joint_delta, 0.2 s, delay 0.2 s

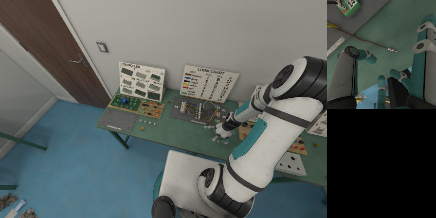R joints 15 33 133 0 15 165, 411 -97 937, 0 0 -100, -100 1 0, 43, tips 0 -31 134, 112 -36 130, 17 23 132, -17 24 132, -110 -36 132. Torso joints 827. Base. Camera 10 204 1760, 53 14 -83, 25 -97 0

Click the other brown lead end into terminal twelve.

R506557492497452543501t500500499i499500500m501501500r499501500l496499496 B500500500
